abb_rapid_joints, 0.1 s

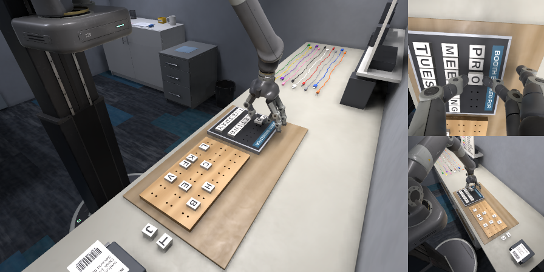R joints -40 75 -12 72 10 41 19, 597 339 848, 0 0 -100, 99 -16 0, 29, tips 0 -28 176, 30 95 176, 0 24 178, -30 95 176. Torso joints 978. Camera 755 -492 1373, -36 71 -60, 90 44 -2
MoveAbsJ [-39.8,75.1,-11.9,71.8,9.5,40.6,18.8], vmax, fine, tool0;
g_MoveTo 29.1;
Set_thumb [0.0,-28.2,175.8];
Set_index [30.3,94.5,176.4];
Set_middle [0.0,24.1,177.7];
Set_ring [-30.3,94.7,175.7];
Set_torso [977.8];

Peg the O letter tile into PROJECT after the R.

MoveAbsJ [-39.6,75.8,-11.8,71.4,9.6,40.4,18.9], vmax, fine, tool0;
g_MoveTo 14.3;
Set_thumb [0.0,-22.1,174.0];
Set_index [30.3,94.2,176.5];
Set_middle [0.0,15.1,175.1];
Set_ring [-30.3,95.1,175.7];
